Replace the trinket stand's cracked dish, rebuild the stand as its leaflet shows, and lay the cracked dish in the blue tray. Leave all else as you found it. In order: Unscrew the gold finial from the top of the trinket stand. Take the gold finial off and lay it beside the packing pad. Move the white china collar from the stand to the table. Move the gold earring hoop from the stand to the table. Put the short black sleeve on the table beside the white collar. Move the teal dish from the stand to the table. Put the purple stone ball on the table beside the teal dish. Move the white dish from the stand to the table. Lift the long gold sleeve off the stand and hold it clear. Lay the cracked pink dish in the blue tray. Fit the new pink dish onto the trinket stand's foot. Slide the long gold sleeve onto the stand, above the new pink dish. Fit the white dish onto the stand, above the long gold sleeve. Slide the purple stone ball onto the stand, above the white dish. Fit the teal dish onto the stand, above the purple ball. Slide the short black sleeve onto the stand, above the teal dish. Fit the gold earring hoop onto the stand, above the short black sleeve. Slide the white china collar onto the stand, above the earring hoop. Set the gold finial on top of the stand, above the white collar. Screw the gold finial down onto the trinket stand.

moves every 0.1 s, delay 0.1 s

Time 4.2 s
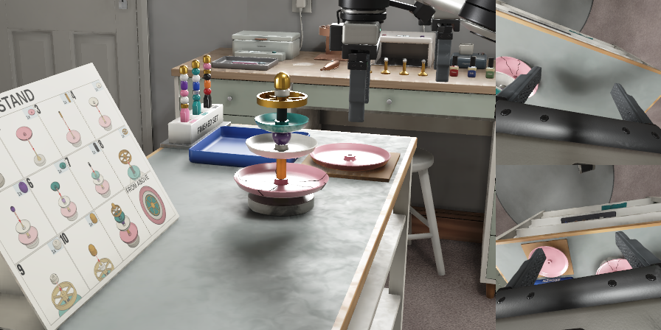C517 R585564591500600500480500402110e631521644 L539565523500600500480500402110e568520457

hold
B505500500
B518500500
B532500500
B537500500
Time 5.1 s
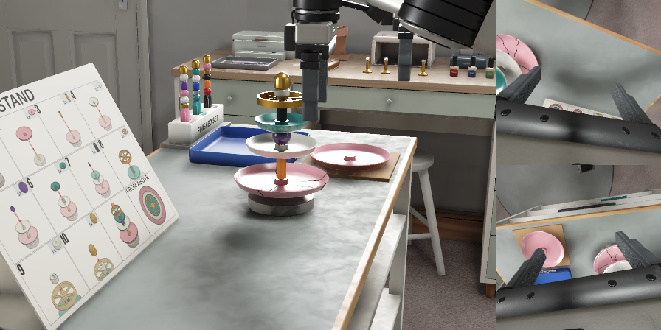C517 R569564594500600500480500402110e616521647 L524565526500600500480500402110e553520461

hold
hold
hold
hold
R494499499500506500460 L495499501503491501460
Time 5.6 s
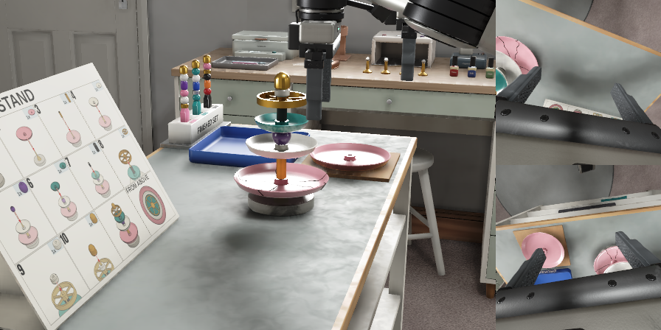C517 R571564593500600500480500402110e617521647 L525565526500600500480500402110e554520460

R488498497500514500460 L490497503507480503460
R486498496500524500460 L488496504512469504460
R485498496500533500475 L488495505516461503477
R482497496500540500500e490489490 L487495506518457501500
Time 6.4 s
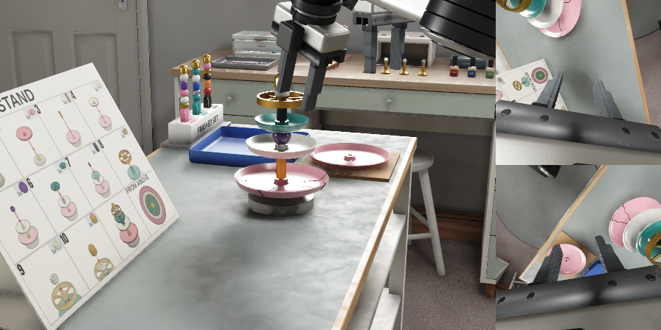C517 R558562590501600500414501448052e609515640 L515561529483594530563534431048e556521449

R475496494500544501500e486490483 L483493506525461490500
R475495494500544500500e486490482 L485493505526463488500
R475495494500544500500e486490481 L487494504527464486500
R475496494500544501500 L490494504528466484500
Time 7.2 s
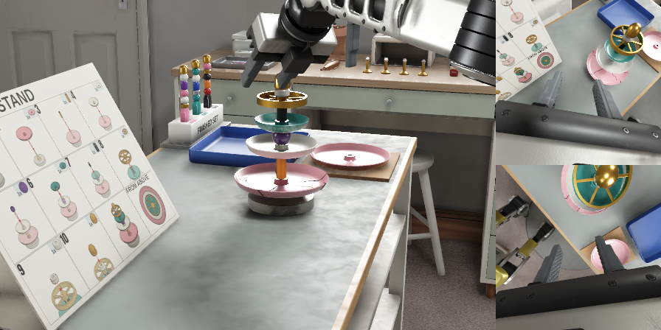C517 R536558585500600500429500570052e597507624 L504556533464567565590508543048e561527436

R476496494500544500500
R477496495500544500500e487495475 L500500500500500500500
R478496494500544501500 L500500500
R479496495501544501500
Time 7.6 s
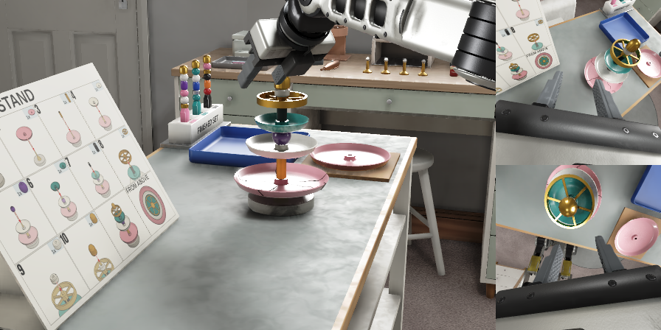C517 R525557583501600500487501599052e590506614 L503555534462564567587500549048e561528435

R481497496500544500500
R485498497500540500500
R490499497500535500500
R492499498500526500500
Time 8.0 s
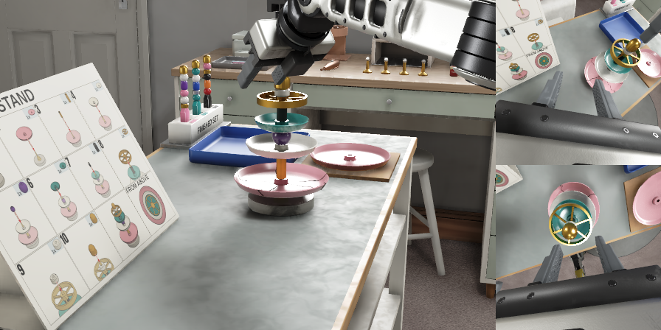C517 R517555581500600500549500587052e585506604 L503555534462564567587500549048e561528435

R492499498500516500500
R495499499500507500500
hold
hold
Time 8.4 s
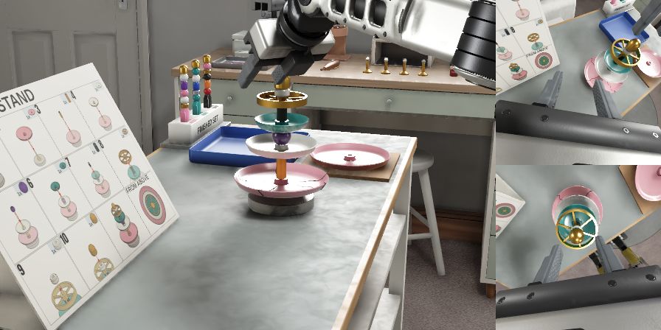C517 R514555580500600500571500570052e583508600 L503555534462564567587500549048e561528435

hold
R499510499
R499520498
R500525498e498509509
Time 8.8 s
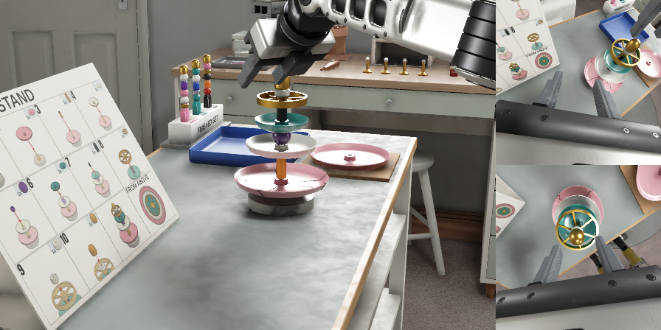C517 R514557580500600500571500571052e583508601 L503555534462564567587500549048e561528435

R500524499
R500519500
R500511500
hold
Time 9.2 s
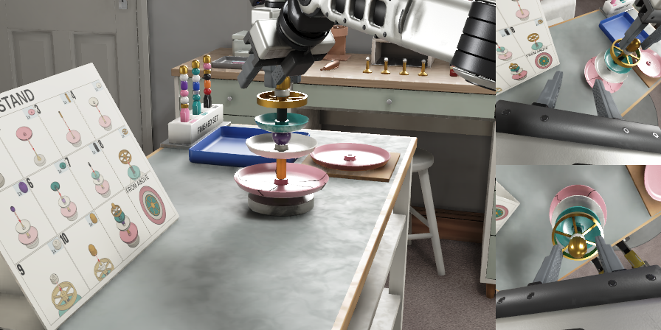C517 R514566579500600500571500571052e582511604 L503555534462564567587500549048e561528435

R500501500
R499500500500500500465
hold
R500500500
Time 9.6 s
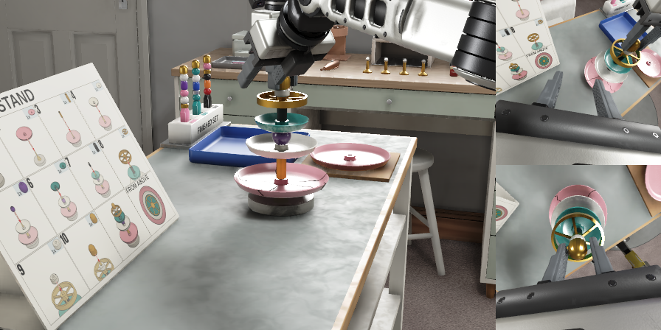C517 R514567579500600500571500571027e582512604 L503555534462564567587500549048e561528435

hold
R501500501500498500500
R501501500500488500500
R501501500500477500500
R501501501500473500500
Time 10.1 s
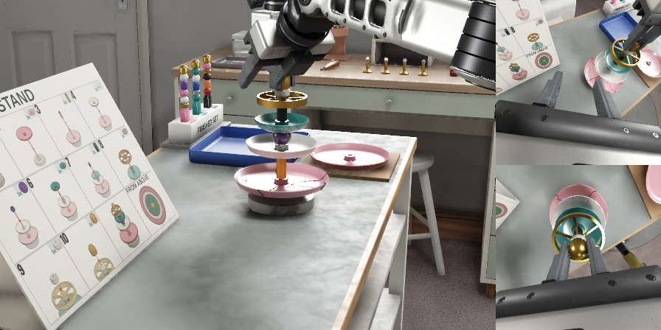C517 R514567579500600500566500575026e582512604 L503555534462564567587500549048e561528435

R501501501500476500500
R501501501500485500500
R501501500500494500500
hold
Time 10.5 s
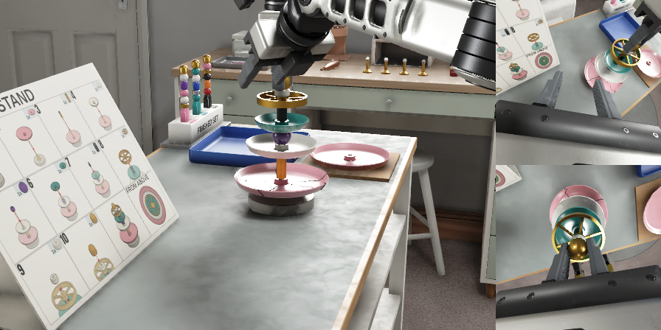C517 R514567579500600500539500592026e581513605 L503555534462564567587500549048e561528435

hold
R501501501500481500500
R501500501500462500500
R501500500500453500500
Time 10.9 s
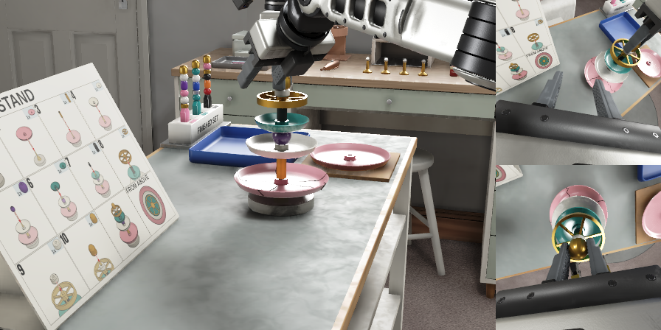C517 R514567579500600500529500596026e581513605 L503555534462564567587500549048e561528435

R501500500500449500500
R501500500500448500500
R501500501500447500500
R501500500500447500500e499503502
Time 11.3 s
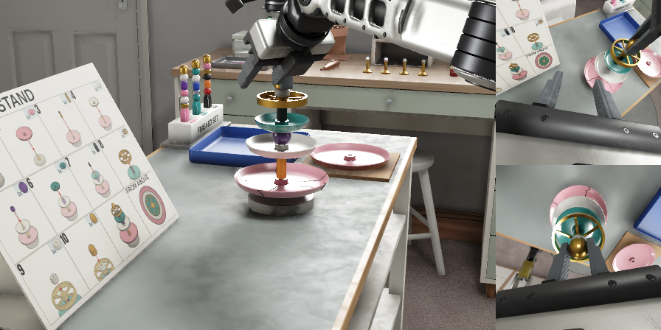C517 R514567579500600500458500591026e581516607 L503555534462564567587500549048e561528435

R501500500501447500500
R501500500501448500500
R500500500500448500500
R500500500500447500500
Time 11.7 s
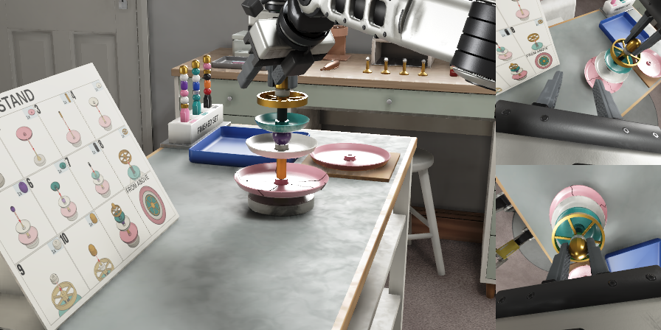C517 R514567579500600500407500535026e580518608 L503555534462564567587500549048e561528435

R501500500500447500500
R501500500500448500500
R501500500500448500500e500501501
R501500500500448500500
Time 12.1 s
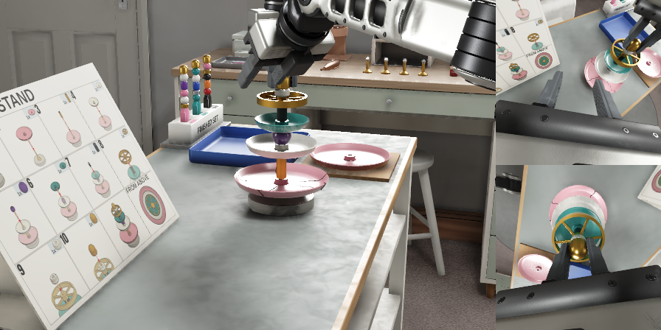C517 R514567579500600500409500460026e579520609 L503555534462564567587500549048e561528435

R501500500500448500500
R501500500500448500500
R501500500500449500500
R501500500500454500500
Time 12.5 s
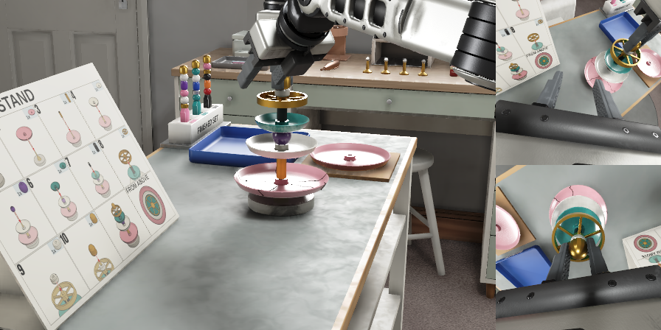C517 R514567579500600500463500407026e579521609 L503555534462564567587500549048e561528435

R501500500500462500511
R501500500500478500500
R501500500500492500500
R500500500
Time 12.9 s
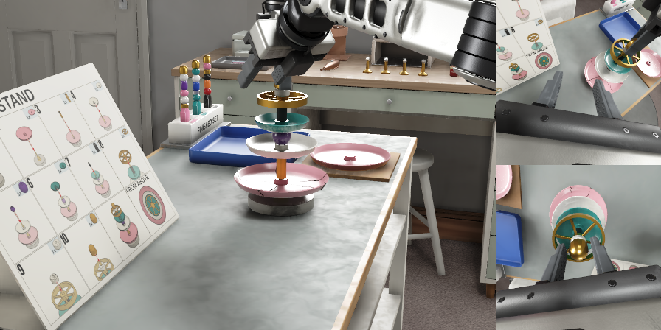C517 R514567579500600500516500401037e579523610 L503555534462564567587500549048e561528435

R500500500500504500500
R500500500500520500500
R500500500500537500500
R499500500500548500500e501494497
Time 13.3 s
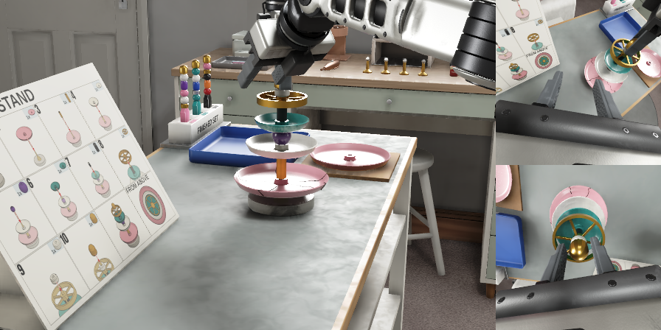C517 R514567579500600500505500400037e579523610 L503555534462564567587500549048e561528435

R500500500500553500500
R500499500500555500500
R500500500500555500500
R500500500499555500500
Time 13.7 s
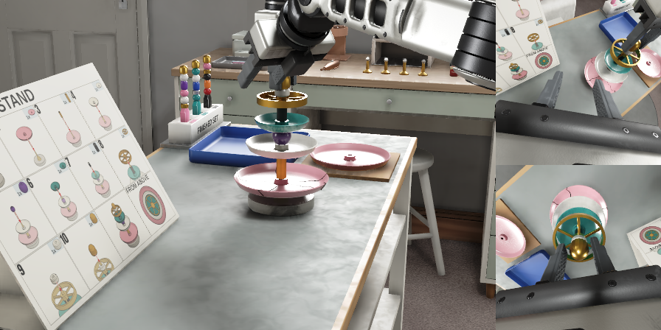C517 R514567579500600500435500424037e579521609 L503555534462564567587500549048e561528435

R500500500500555500500
R500500500500555500500e502493498
R500500500500555500500
R500500500500555500500
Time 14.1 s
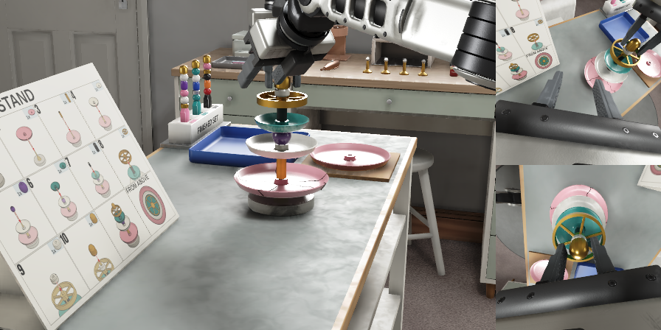C517 R514567579500600500400500496037e580519608 L503555534462564567587500549048e561528435

R500500500500555500500 L500500500
R500500500500555500500
R500500500500555500500
R500500500500554500500e503492496
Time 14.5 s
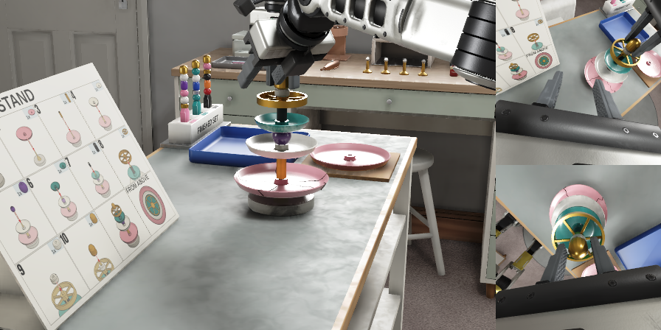C517 R514567579500600500429500571037e580517608 L503555534462564567587500549048e561527435

R500500500500554500500
R500499499500555500500
R500500500500555500500
R500500501500555500500
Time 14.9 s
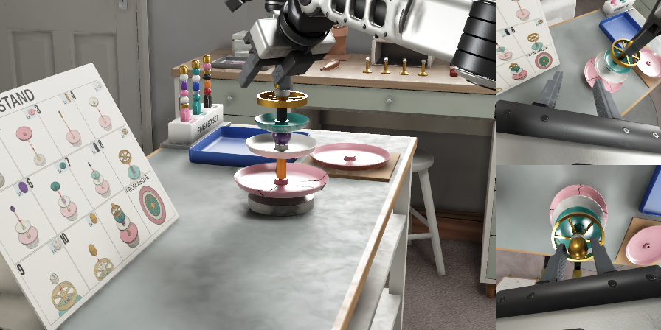C517 R514567579500600500503500600037e581514606 L503555534462564567587500549048e561528435

R500500500500555500500
R500500499500555500500
R500500500500555500500
R500500500500555500500
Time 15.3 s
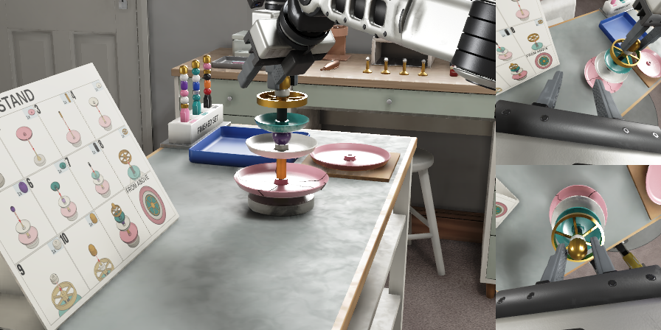C517 R514567579500600500575500566037e582512605 L503555534462564567587500549048e561528435

R500500500500555500500e500499498
R500500500500555500500e499502501
R500500501500554500500
R500500500500548500500
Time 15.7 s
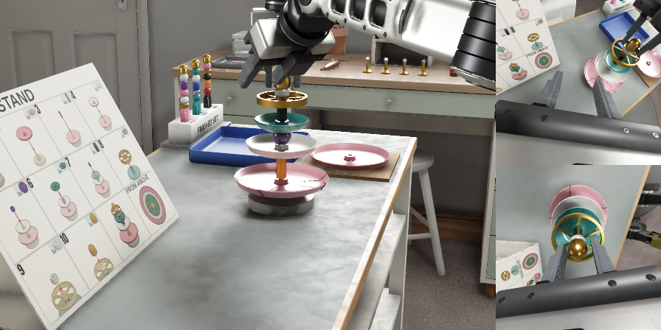C517 R514567579500600500599500490037e582511604 L503555534462564567587500549048e561528435

R500500500500539500500
R500500500500523500500
hold
hold
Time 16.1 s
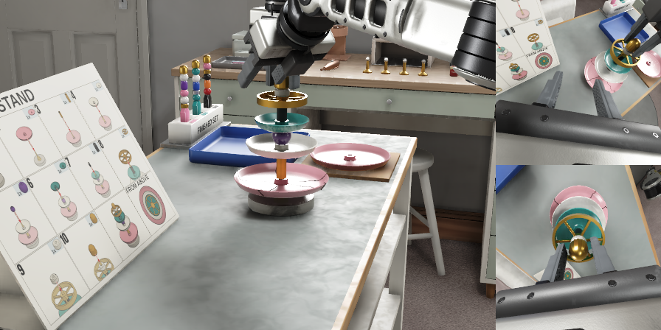C517 R514567579500600500579500438037e582510603 L503555534462564567587500549048e561528435

R500500500500500500484
hold
hold
hold
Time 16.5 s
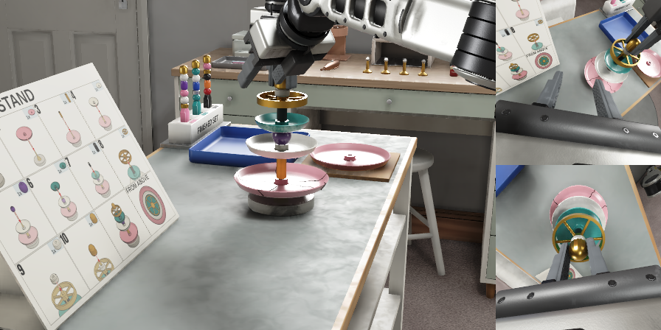C517 R514567579500600500578500437026e582510603 L503555534462564567587500549048e561528435

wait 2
R500500500500481500500
R500500500500461500500
R501500500500450500500
R501500500500447500500
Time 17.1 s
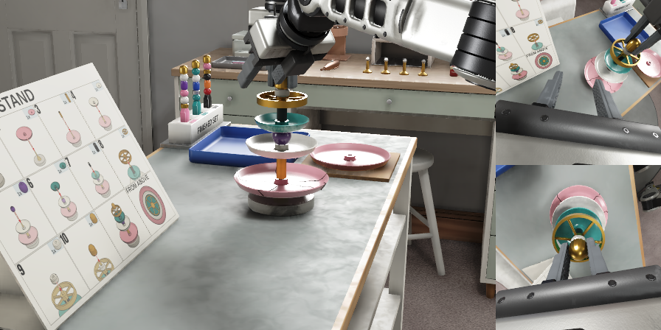C517 R514567579500600500592500462026e582511604 L503555534462564567587500549048e561528435

R501500500500446500500
R501500500500446500500
R501500500500445500500
R501500500500445500500
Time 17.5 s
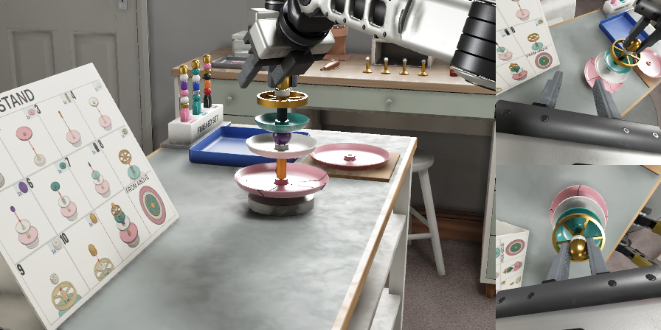C517 R514567579499600500592501539026e581514606 L503555534462564567587500549048e561528435

R501500500500446499500
R501500500501446500500e498502500
R501500500501445500500
R502500500500445500500
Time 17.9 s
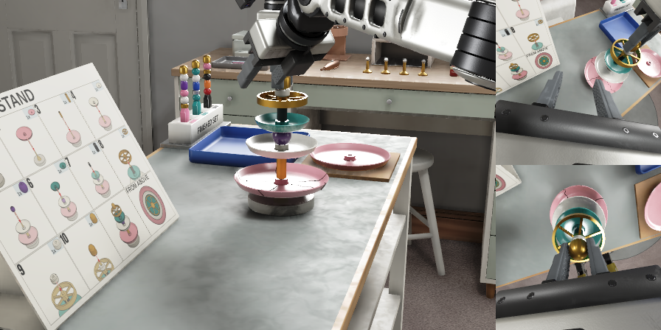C517 R514567579500600500544500590026e581516607 L503555534462564567587500549048e561528435

R501500500500445499500
R501500500501445500500
R501500501500446500500
R501500501500446500500
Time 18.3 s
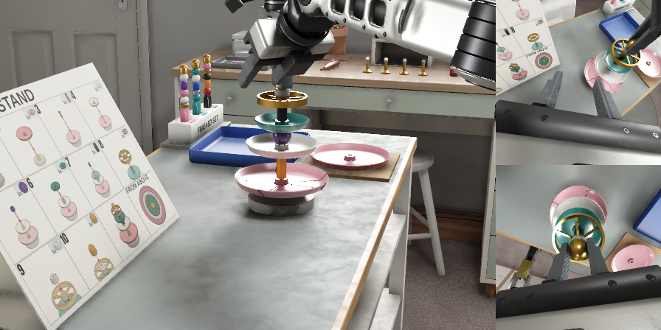C517 R514567579500600500455500589026e580518608 L503555534462564567587500549048e561528435

R501500501500445500500
R501500501501445500500
R501500501501446500500
R501500501500446500500e499500500
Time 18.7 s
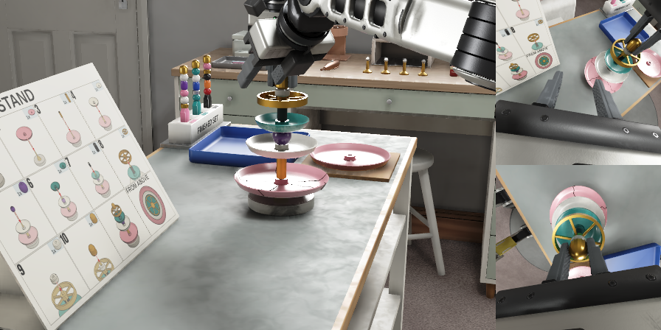C517 R514567579500600500408500539026e579521609 L503555534462564567587500549048e561528435

R500500501500445500500
R500500501500445500500
R500500501500446500500
R500500501500446500500
